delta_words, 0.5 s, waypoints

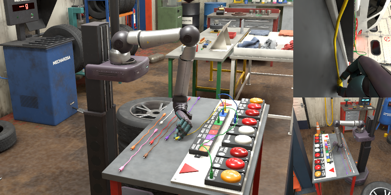R 136 754 1577, -52 63 -58, 65 -15 -75, 0, tips 11 36 124, 15 59 127, 6 44 74, -10 40 66, -22 39 59. Base. Camera 764, -1 33 94, 100 2 0

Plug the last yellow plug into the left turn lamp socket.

R left 2 up 26 tipaway 1t505515495i503482493m500500495r500500494l501501495 B500500500
